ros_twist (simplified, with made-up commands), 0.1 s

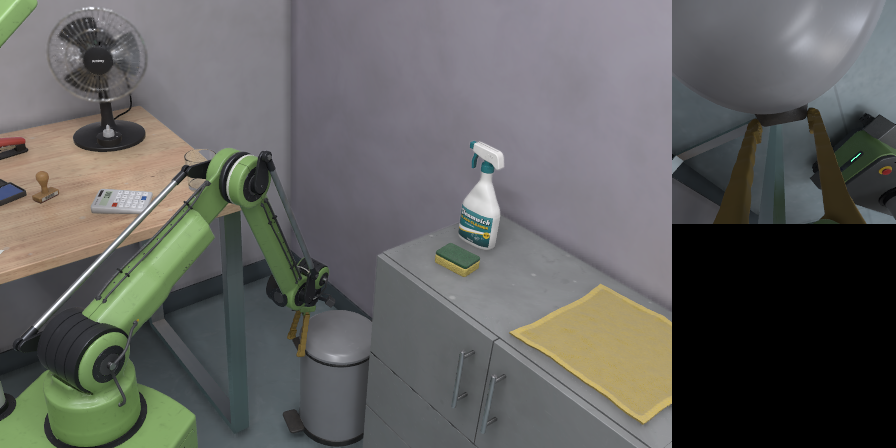R 737 -167 364, -12 13 -98, -75 -66 0, 70. Camera -816 -789 1796, 81 27 -52, 33 -94 3

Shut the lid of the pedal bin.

twist: {linear: {x: -0.002, y: 0.000, z: -0.004}, angular: {x: -0.01, y: 0.02, z: 0.01}}
gripper: {position: 0.096}
